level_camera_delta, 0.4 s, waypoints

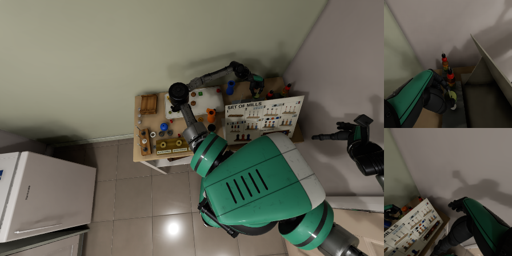R 432 631 217, -32 84 44, 90 13 42, 96, tips 15 -12 123, 21 106 124, 4 106 125, -13 107 122, -28 104 102. L 294 901 555, 17 89 -42, -92 -1 -39, 10, tips 15 -29 125, 15 -64 125, 6 -44 75, -10 -40 66, -21 -39 60. Base. Camera 1070, -9 93 36, 100 9 0

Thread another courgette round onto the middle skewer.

R500500499500500500500t500500500 L500522500500500500492t500493500i500505500m500500500r500500500l500500500 B500500500
